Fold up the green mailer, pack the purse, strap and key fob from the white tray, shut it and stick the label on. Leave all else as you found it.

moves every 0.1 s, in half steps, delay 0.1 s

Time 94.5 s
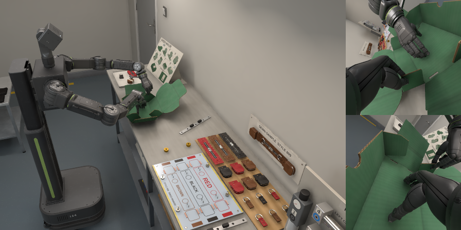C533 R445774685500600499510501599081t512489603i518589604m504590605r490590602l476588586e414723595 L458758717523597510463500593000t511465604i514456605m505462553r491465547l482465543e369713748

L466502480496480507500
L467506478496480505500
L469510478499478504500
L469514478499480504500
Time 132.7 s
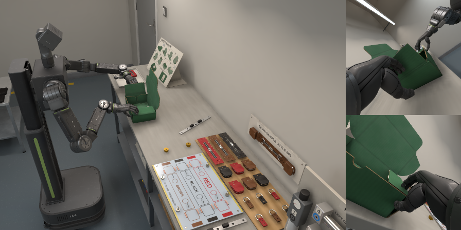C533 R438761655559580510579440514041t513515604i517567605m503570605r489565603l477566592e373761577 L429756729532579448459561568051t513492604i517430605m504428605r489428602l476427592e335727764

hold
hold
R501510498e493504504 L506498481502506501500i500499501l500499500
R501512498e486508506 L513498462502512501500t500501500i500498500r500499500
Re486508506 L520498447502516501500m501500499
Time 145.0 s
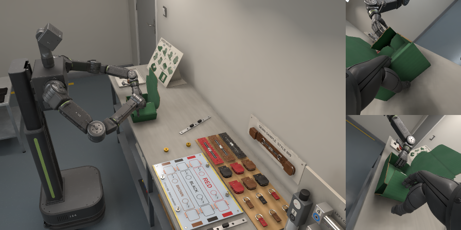C533 R449750646501598517504483598060t512503605i518575605m503575605r490575602l477577591e402728563 L436774712507598481471520593008t513472604i518453604m504450604r489453602l476451592e357723754

R519518508539482503500t501514499i500494500m500495499 Lt501494498i500499500m500499500
R523520507543482502500t501510500m500496500r500498500l500498501 Li500499501
R522520509545482503500t500495500i500501500m500501500 Lt501495499
R522520509545482503500i500502500m500502500l499501500 Lt501493498
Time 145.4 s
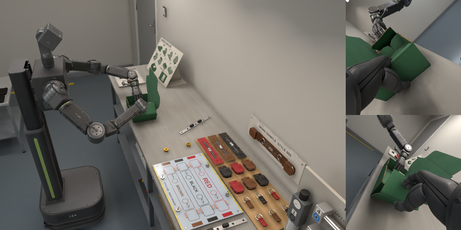C533 R452752648497594535496465594043t513515604i518570605m503571605r490574602l477575592e401733565 L436774712507598481471520593009t513473604i518452604m504450604r489453602l476451592e357723754

R521520513543482502500t499492500i500503500r500499500 Lt501492498i500501499
R516518517537482503500i500502500e509518548
R505514531525484501500i500502500e515502540 Lt501493498
R495508544515488500500i500501500e519492533
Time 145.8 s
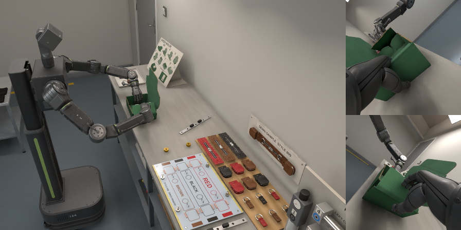C533 R455755650490582556487443581053t513507605i518572605m503573605r490573602l476575592e401738572 L436774712507598481471520593009t513473604i518452604m504449604r489453602l476451592e357723754

R489506551504490499500e516490530 Lt501491497i500501500m500501500
R488504547498492499500t500501500l501498500 Lt501490497
R489504538494494498500t500500499i500499500m500499501
R491502531490494497500t500501500m500500501r500499500
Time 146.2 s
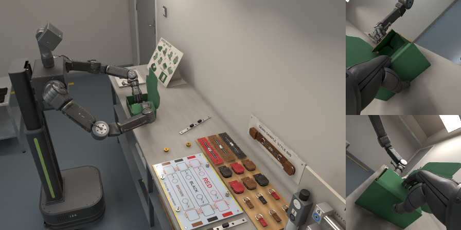C533 R454756658486579560482438577054t513507605i518573605m503572605r490573602l476575592e403737577 L436774713507598481471520593008t513472604i518453604m504450604r489453602l476451592e357723754

R492504521487496496500t500505500i500497500m500498500 Lt501491498
R496504513481498494500t500501500i500499500m500499500 Lt501492498
R497504510473498492500i500499500r500499500
R497506510467498492500t500501500r500498500l500498500 Lt501493498i500499500m500499500
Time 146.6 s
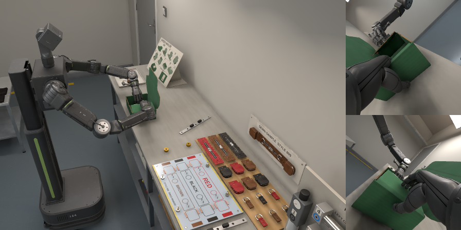C533 R453757661486583554479444580051t512508604i518571605m503572605r490572602l477573592e405736580 L436774712507598481471520593008t513472604i518453604m504450604r489453602l476451592e357723754

R497508510461498491500t500500501i500499500m500499500r500499500l500499500 Lt501494498
R497512512455498489500t500502500r500499500 Lt501495499i500499501
R497512512454498486500t500501500m500499500e529458515
R497516510454496486500t500499500r500498500l500498500e531448515 Lt501492498i500501500
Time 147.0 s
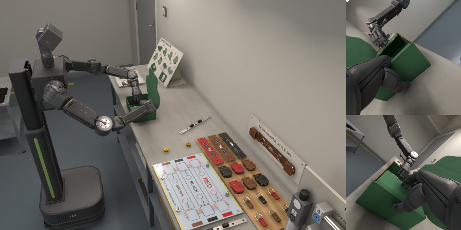C533 R453759662490593536476463589050t512508605i518571605m503571605r490571602l477572592e408731581 L436774712507598481471520594009t513473604i518452604m504449604r489453602l476451592e357723754

R498520506458496487500t500507500i500496500m500498500r500495500l500494500e528454519
R501526502464494489500t501508500i500495500r500495500l500495500e522464523 Lt501493498
R502530501469494491500t501510499i500494500m500497500r500495500l500496500e516476524 Li500499500
R502530499477494493500t500507499m500496500r500496500l500497500e513482520
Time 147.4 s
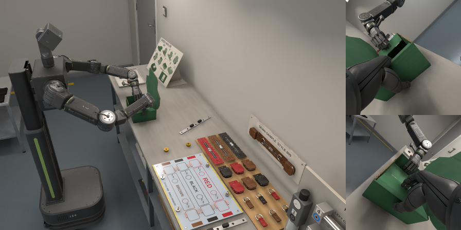C533 R453762663497599512472487595046t513511605i518568605m503569605r490567602l477567592e412724583 L436774712507598481471520594009t513473604i518453604m504449604r489453602l476451592e357723754

R501526496485496495500i500495500m500495500r500496500l500496500
R502520494490498497500t500508499i500495499r500496500l500496500
R502516494t500509499i500495499m500496500r500496500l500496500 Lt501492498i500501500
R502512492t500508499i500495499r500496500l500497500 Lm500501500
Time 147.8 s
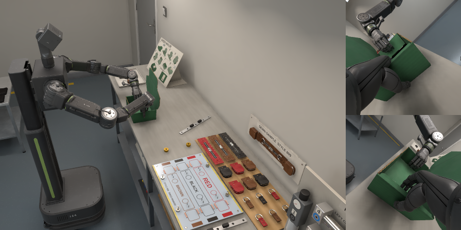C533 R453766662499600502469498595036t513515604i518563605m503565605r490562602l477563592e414722585 L436774712507598481471520594010t513473604i518452604m504449604r489453602l476451592e357723754

R502510492502500501500t500508499i500495500m500496500r500498499l500497500
R502506492506500502500t500509499i500494500r500497499
R500504492510500503500t500509498i500493499m500496499r500497499l500497500
R503504490512500503500t501510498i499492499m500496499l500497500 Lt501493498m500499500
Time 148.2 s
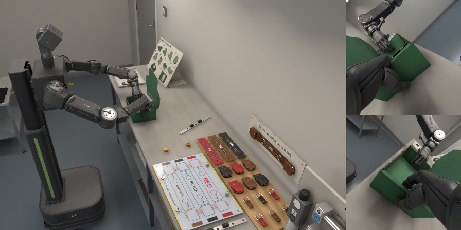C533 R454767661500600502469498595028t513521604i518560605m503561605r490559602l477560592e414722585 L436774712507598481471520594009t513473604i518452604m504450604r489453602l476451592e357723754

R505508489512500503500t501511498i499491498m500495499l500497500 Lt501494498i500499500
R507508490513500504500t501510498i499491498m500495499r500497500 Lt501495499
R505506491513500504500t501510498i500490498m500495499r500499500l500498500
R504502493512500503500t501511497i500488497m500494499r500498500l500498500 Lt501493498
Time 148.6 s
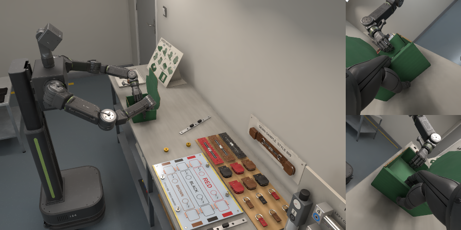C533 R454768659498600508469492595019t513526603i517557605m503558604r490558602l477557592e413724583 L436774712507598481471520594009t513473604i518452604m504449604r489453602l476451592e357723754

Rt501511497i500487497m500493499r500497499l500498500 Lt501491498i500501500m500501500
Rt501513496i500486496m500492498l500498500
Rt501514496i499485496r500496499
Rt501516495i499485495m500492497r500497499 Lt501492498
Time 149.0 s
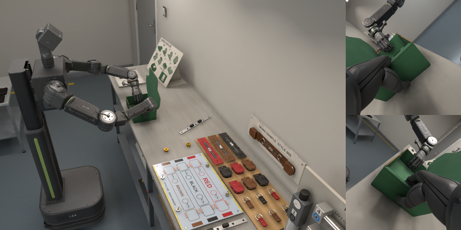C533 R455768659496599513469486594017t513527603i518556605m503557605r490557602l477555592e412725583 L436774712507598481471520594008t513472604i518452604m504450604r489453602l476451592e357723754

Rt501517494i499484495m500491497 Lt501494498
Lt501496499i500499500m500499500
Rt502519493i500483494m501491497r500497499l501498500 Lt500497499
Li500498501m500499501
Rt502521492i499482494m501490497r500496499
Lt501494499i500501500
R499502496t502523490i498481493m500490496l500497499
Lt501495499i500501499
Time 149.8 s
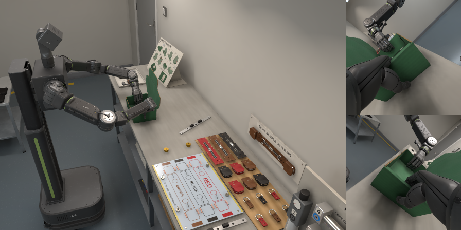C533 R455768659496599513469486594016t513528603i518556605m504556605r489556601l477554592e412725583 L436774712507598481471520594010t512473604i518450605m504449605r489453602l476451592e357723754

Rt502524489i499480492m500489495r501496499 Lt501496499i500499500
Lt500498500
Li500498501
Lm500499500
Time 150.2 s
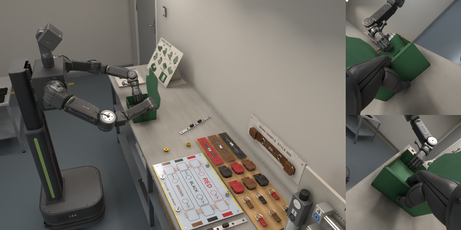C533 R455768659496599513468486594016t512528603i516556605m503556605r490556602l476554592e412725583 L436774712507598481471520594010t513473604i518451604m504449605r489453602l476451592e358723754

Lt500499500
hold
hold
Lt501500500i500499500
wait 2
Lt500499500
Lt500497500i500501500
Lt500496499i500502499m500501499
hold
Lt501497499i500501500
hold
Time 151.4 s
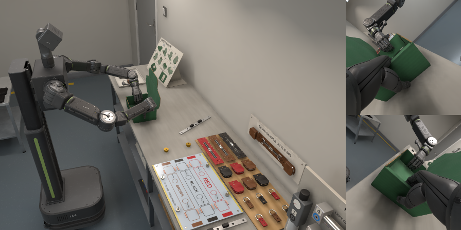C533 R455768659496599513468486594016t512528603i516556605m503556605r490556601l476554592e412725583 L436774712506598481471520594010t512473604i518451604m504449604r489453602l476451592e358723754

Lt501494498i500501500
hold
hold
Rt502523490r500496499
Lt501493498i500501499m500501500
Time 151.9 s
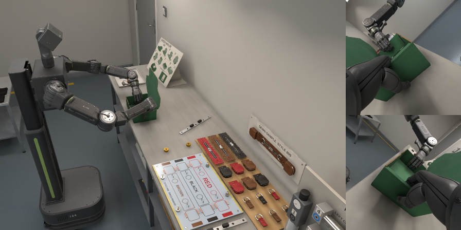C533 R455768659496599513468486594015t512528603i516555605m503556605r490556601l476554592e412725583 L436774712507598481471520594010t513473604i518451605m504449604r489453602l476451592e357723754

R501502498 Lt501492498i500502499
hold
Rt503524490i501480493m501489496r500496499 Lt501491498
hold
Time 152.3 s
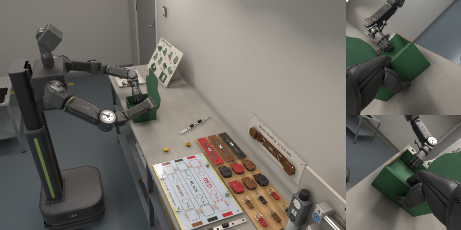C533 R455768659496599513468486594013t512528603i516554605m503554604r490555601l476553591e412725583 L436774712507598481471520594008t513472604i518453604m504450604r489453602l476451592e357723754

Lt501492498
Ri497483493 Lt501493498
Lt501494498i500499500
Lt500495499i500499501
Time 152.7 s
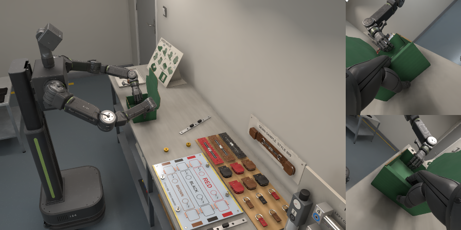C533 R455768659496599513469486594009t513529603i519551605m504551604r489552601l477552591e412725583 L436774712507598482471520594008t513472604i518453604m504450604r489453602l476451592e357723754

Lm500499501
Rt502524489i498483493m500491497r501498500l500499500
hold
Lt500497499i500499500
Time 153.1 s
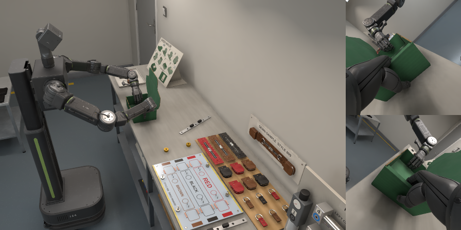C533 R455768659496599513469486594008t513530603i517550604m504551604r490552601l477552591e412725583 L436774712507598481471520594010t512473604i518452605m504449605r489453602l476451592e357723754

Rr500497499l501498500 Lt500498500
Rt503524489i502484493m500492497r500499500l500499500 Lt500499500i500498500m500499500
hold
hold
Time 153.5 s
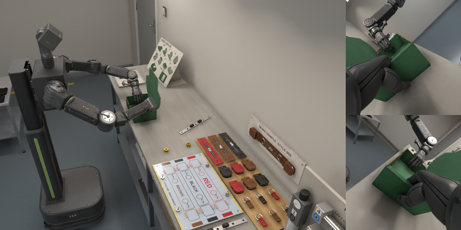C533 R455768658496599513469486594004t512531603i521547604m504548604r490550601l477551591e412725583 L436774712507598481471520593011t512473604i518450605m504449605r489453602l476451592e357723754

Rt503524489i494487494r500499500l500499500 Lt500497499
Lt501495499i500501500m500501500
Rt502519493i493490496m500495498 Li500502500
Rt501514495i496490496m500496498 Lt501493498m500501499
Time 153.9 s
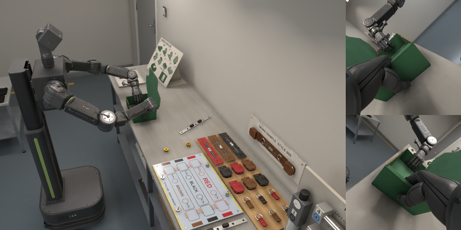C533 R455768658496599513469486594004t513531603i521547604m504548604r490550601l477551591e412725582 L436774712507598481471520593011t512473604i518450605m504448605r489453602l476451592e357723754

Rt501506498i499496498m500498499 Lt501494499
Rt501500500i502500500m500500499r500501500l501500500 Lt501495499
R500508500506500502500t501500500m500501500l500501500 Lt501496499i500499500
R501516498513500506500i501500500 Lt500497499
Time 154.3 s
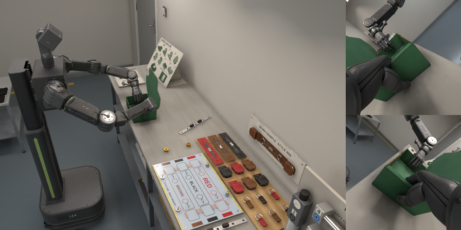C533 R455768659496599513469486594007t512529604i521548604m503549604r490550601l477551592e412725583 L436774712507598481471520594010t513473604i518451605m504449604r489453602l476451592e357723754

R501522498513500506500r500499500 Lm500499501
R501524498510500503500t500501499l500501500 Lt500496499
R498524499 Lt501494498i500501499m500501500
R498522499i500499499r500499500 Lt501493498
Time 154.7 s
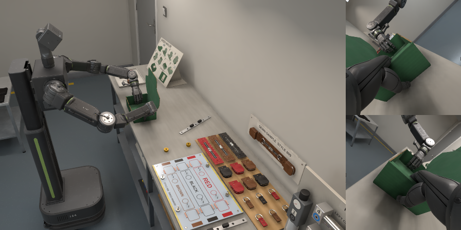C533 R455771658494598519469480593008t513529603i522549605m503550604r490550601l477552592e411727583 L436774712507598481471520593011t512473604i518450605m504448605r489453602l476451592e357723754

R500520500t500499500m500501501r499502501
R500520500t500501500i496500500r499496501 Lt501492498i500502500
R501520498t501506499i496499500m500499500 Lt501490498
R499520496t501512497i496496499m500498499 Li500502500m500501500
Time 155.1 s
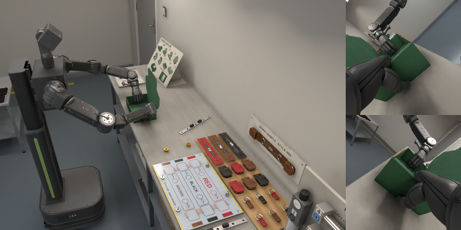C533 R455774659494598520469480593010t513527603i520549604m503550605r489549602l477553592e410728584 L436774712507598481471520594009t513473604i518452604m504450604r489453602l476451592e357723754

R499520496t501511497 Lt501491498
Rt501509498r501498499 Lt501493498i499500500m500499500
Rt501507498i500499500 Lt501496499i500498500
Rt501506498m500501500l501500500 Lt501497499
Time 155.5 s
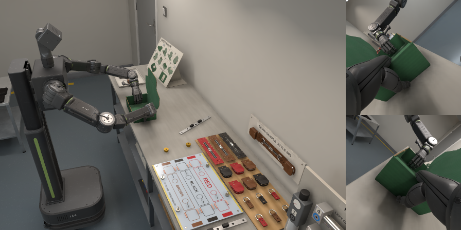C533 R455774659495598519468480593007t513529604i517547604m503549604r489547602l476553592e410729584 L436774712506598482471520594008t512472604i517453604m504450604r489453602l476451592e358723754

Rt501505499 Lt501498500i500498501
Rt500504499i500500501r500499500
R499516496t500503499i500500501 L499508502t501497499
R501512496t500501500i500500499r500499500l500499500 L499506502t500499500i500499500m500499501r500498500l500498500
R501510496499502504500t500500499i500500499r500500499l499500500 L501504502500498500500t500502500i500496500m500497501r500496500l500494500
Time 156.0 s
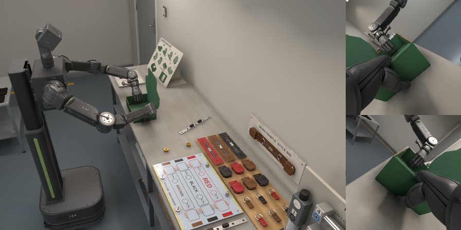C533 R455774659495598519468480593008t513528604i517548605m503549604r490547602l477554592e410729584 L436774712506598481471520594010t512473604i517450605m504449604r489453602l476451592e358723754

R501506496497502503500t500499500i500501499m500501500r500501500l500501500 L503502503502496501500t500504500i500494500m500495500r500491500
R501502496495502503500t500501500m500501500 L503500503503496503500m500496500
R502498499496502501500t500499500i500501500r500501500 L503498503t500507500i500495500m500495500r500492500l501493499
R502496499496502501500t500497500i500504500m500504500r500504500l500504500 L504496501503498503500l501495499
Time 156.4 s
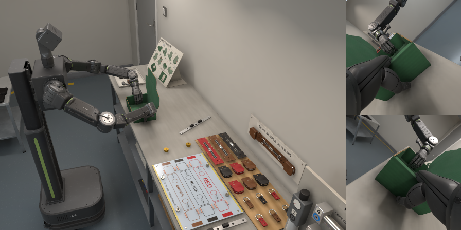C533 R455774659495598518468481593010t513527603i517548604m503550604r490548602l476555592e411728584 L436774713506598483470518594017t512475604i517445605m504445605r489446602l476445592e358723754

R502492499t500492501i500509501m500508501r500510500l500506500 L504492501504498501500t500505500i500496500m500496500r500495500l501491499
R501482498496500501500t500496501i500506501m500505501r500508500l500506500 L502482501506498502500m500497500l501492499
R498456499492500498500t500492501i500510501m500509501r500511500l501508500 L500456500508500502500t500504500i500495500m500495500r500495500l500493500e506468508
R498430499490500497500t500497500i500504500m500503500r500504500l501504500e517456491 L498432499510500503500l500498500
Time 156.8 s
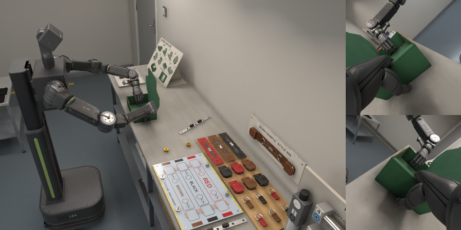C533 R456773659495599516468484593022t513522604i518555605m503556605r489556602l476560592e411727584 L438773713505599485469516594028t512481604i517441605m504441605r489440602l477436591e358722754

R496418501490500497500t500493500i500508500m500507500r500507500l501506500e522442488 L499418498510500503500t500505500i500495500m500495500r500496500l499498501
R496418501490500497500t500499500i500502500m500501500r500501500l500499500e524436490 L497418497510500503500m500497500
R498430499492500498500t500494500i500506500m500506500r500505500l500504500e518446495 L499428498508500502500t500504500i500497500m500497500r500497500l500498500
R499442498492502498500t500497500i500502500m500503500r500503500l500501500e514454496 L499442496508498502500t500503500i500497500m500497500r500497500l500498500
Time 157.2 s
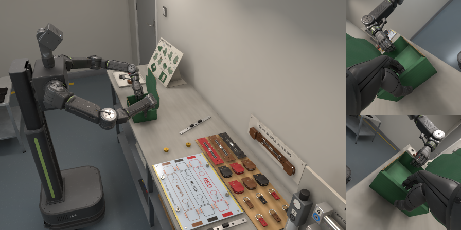C533 R456762659497599510468489594034t512516604i518563605m503562605r489563603l477566592e414719582 L437761713504599490468511594037t512486604i517436605m503435605r489435602l477432592e359714757

R500458492494504498500t500495500i500504500m500505500r500504500l500504500e509466492 L499460489505494504500t500505500i500495500m500495500r500495500l500497500
R506466481496508499500 L502474480505488504500t500503500i500497500m500497500l500497500
R512474468498514499500t500497500i500503500r500503500l500503500 L504484466505482504500t500508500i500492500m500493500r500492500l500493500
R519476451500522500500t500497500i500503500m500503500r500503500l500503500 L507488454508474502500t501503500i500497500m500498500r500497500l500497500
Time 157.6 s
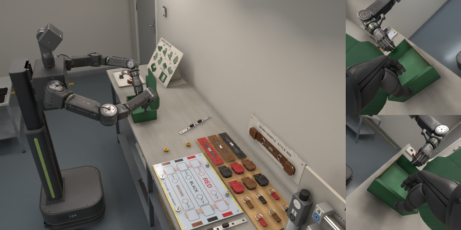C533 R456754658498600507470493595042t512512604i518566605m503567605r489567603l477569592e416713580 L438754712502600494466507594046t512490604i517431605m503431605r489431602l477429592e360710758

R526474433500532500500 L510490438510466503500t501507500i500493500m500493500r500493500l500494499
R532472420498538499500t500497500i500503500m500503500r500503500l500503500 L515496427510462503500t500502500i500498500m500498500r500498500l501500500
R534470412498540499500m500502500 L525506416506464502500t500507500i500493500m500493500r500493500l500495498
R538470413498540499500t500497500i500503500m500503500r500503500l500502500 L533520416502470501500t500502500i500498500m500498500r500498500l500498499
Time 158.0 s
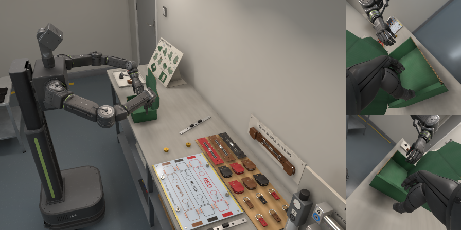C533 R460750648499600506485494599048t512509605i518569605m503570605r489570603l477572592e414711571 L440752703500600499450501587058t513496604i517425605m503425605r489424603l477423591e362708756

R541472427498538499500m500502500 L530540434500480500500t500507500i500493500m500493500r501493500l500494498e540512458
R546478449498534499500 L519564456500488500500t500510499i500493500m500489500r501490500l500492496e527522464
R561484483500530500500 L509588478t500511499i500490499m500489500r500491500l500492496
R577488508500526500500 L500602492i500493499r500493499
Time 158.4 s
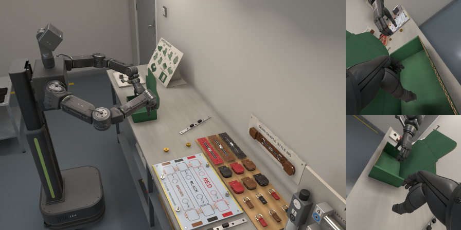C533 R467745636501600506507494600053t512507605i518572605m503572605r489572603l477574592e411708564 L445758692500600500439499579073t513503604i518418605m503418606r490417603l477418589e369709750

R584492525500524500500e534484575 L498598499
R581494530498520499500 L497578503m500499500
R566496530498518499500 L496548501r500499500
R547496533499514498500
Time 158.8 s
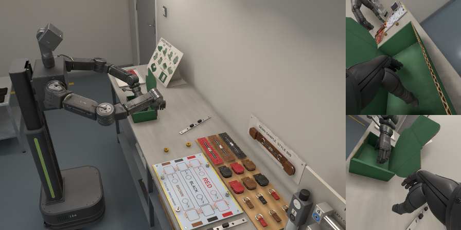C533 R481744638500600506521495598053t512507605i518572605m503572605r489572603l477574592e415706573 L445773691499600500438499578080t513510603i518411604m503411605r490410602l477413586e369716747

R525498541
R512500551
R502502557
R496502555
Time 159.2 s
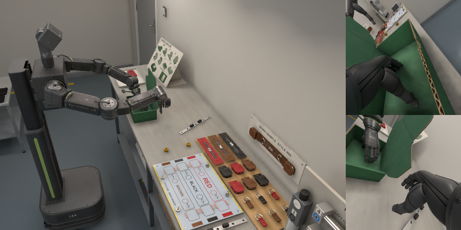C533 R486743644501600505526495596053t512507605i518572605m503572605r489572603l477574592e418705582 L445774691502600499438502578080t512511603i518411604m503410604r490410602l477413586e368718747

R492500548
R490500533 L498514499503500505500m501499502
R485498514502502501500
R478500498
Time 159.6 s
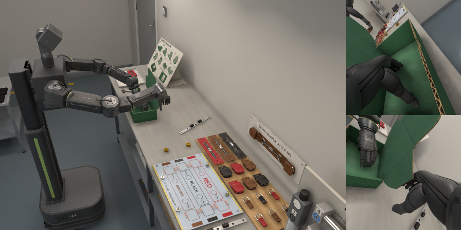C533 R486743652502600505527495596053t512507605i518572605m503572605r489572603l477574592e419705587 L445774691502600499438502578080t513511603i518411604m503411604r490410602l477413586e368718747

R465500485502504499500 L496514499
R452500479502506499500 Lm500499502
R436500477504508499500e477504416
R424500484504514499500
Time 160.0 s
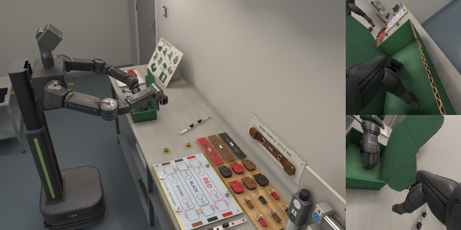C533 R481743651503600506528494596053t512507605i518572605m503572605r489572603l477574592e417706580 L445774691502600498438503578080t513511603i518411604m504411605r490410602l477413586e368718747

R415502498506520500500
R414502516506528500500
R419502534509534498500 Lm500498501
R427502549511540497500
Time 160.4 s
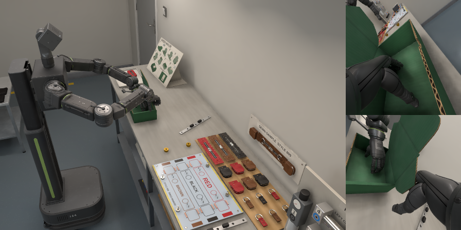C533 R469743650505600508539491592053t512506605i516572605m503572605r489572603l477574592e413706567 L445774691502600498438503578080t513511603i518411604m504411605r490410602l477413586e368718747

R443502560512542493500 Lm500497501
R457502567513544491500
R473504569511546491500 Lm500496501
R488504567511548491500i502502500
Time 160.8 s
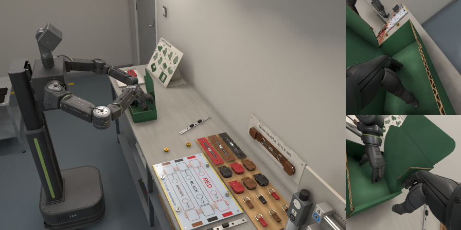C533 R459744658510599512559485579053t512506605i517571605m503572605r489572603l477574592e412707565 L445774691502600498437503578080t513511603i518411604m503411606r490410602l477413586e368718747

R502504563509550492500i501501500 Lt501499501
R513504562506550493500m501501500
R527504562504552493500
R533504556502546494500i499500500 Lm501496500
